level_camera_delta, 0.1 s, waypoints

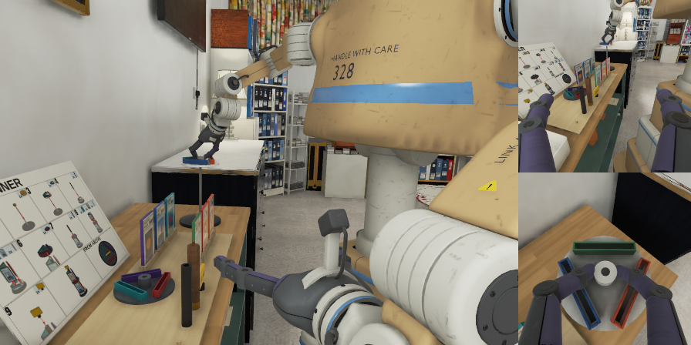R -202 182 1261, -45 72 53, 77 0 64, 20, tips 0 -18 145, 0 19 146. L 33 183 420, -29 7 95, 96 -1 29, 126, tips 0 75 146, 0 -74 147. Base. Camera 1223, 1 18 98, 100 -3 0

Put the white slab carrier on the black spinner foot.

R500540499500500500486t500524488i500463480 L500500500500500500500 B501500500
